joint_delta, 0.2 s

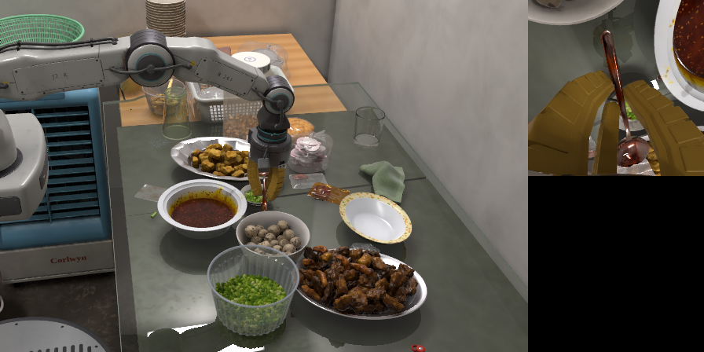R joints 2 76 41 65 -84, 638 -23 69, -4 0 -100, -99 15 4, 12. Torso joints 510. Camera 318 -1174 897, 22 81 -55, 97 -23 5

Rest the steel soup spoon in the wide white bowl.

R499505462591616498
